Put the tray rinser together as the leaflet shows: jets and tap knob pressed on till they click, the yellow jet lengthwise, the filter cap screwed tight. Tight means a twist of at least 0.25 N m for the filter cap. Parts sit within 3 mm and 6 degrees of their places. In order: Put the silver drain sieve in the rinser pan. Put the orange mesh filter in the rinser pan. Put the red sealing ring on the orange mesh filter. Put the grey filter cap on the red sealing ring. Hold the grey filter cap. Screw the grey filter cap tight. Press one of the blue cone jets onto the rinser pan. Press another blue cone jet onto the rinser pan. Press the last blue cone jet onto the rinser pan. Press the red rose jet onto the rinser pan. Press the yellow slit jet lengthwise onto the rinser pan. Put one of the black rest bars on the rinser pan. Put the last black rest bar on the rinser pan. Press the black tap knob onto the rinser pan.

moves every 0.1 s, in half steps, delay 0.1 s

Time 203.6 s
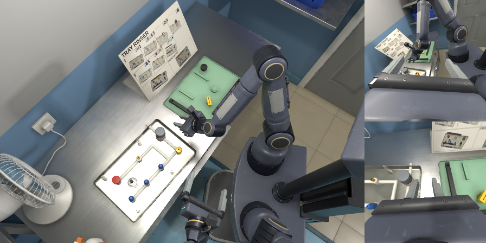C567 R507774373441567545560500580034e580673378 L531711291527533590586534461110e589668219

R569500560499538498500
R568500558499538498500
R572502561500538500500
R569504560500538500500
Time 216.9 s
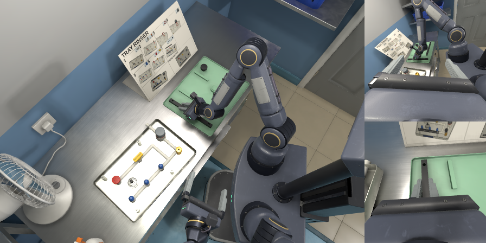C567 R510800402439567543557500582017e574692403 L531711291527534590586534461110e589668219

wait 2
R502472499500496500500
R500442496500490500500
R490420488500480500500
R480418477498468501500
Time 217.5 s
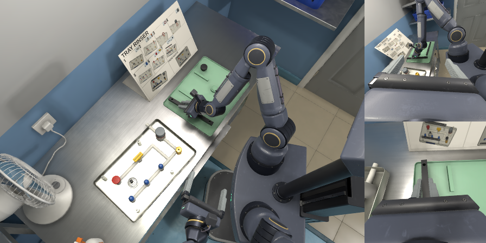C567 R509792401437567539552499585017e579687400 L531711291527534590586534461110e589668219

R467430464498462501500
R456442454500460500500
R444458443500460500500
R440470436498462501500
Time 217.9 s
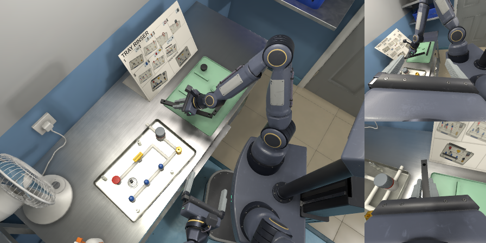C567 R501778392429567520527499596017e591677393 L531711291527534590586534461110e589668219

R433480429498462501500
R430488424500462500500
R424494418500462500500
R425498420498464501500
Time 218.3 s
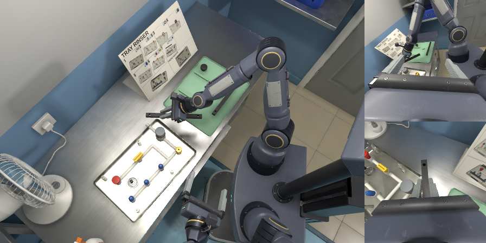C567 R485774375426567499498500600017e584678391 L531711291527534590586534461110e589668219

R427500419498464501500
R427500419501464502500
R427500419501464502500
R427500419500464500500
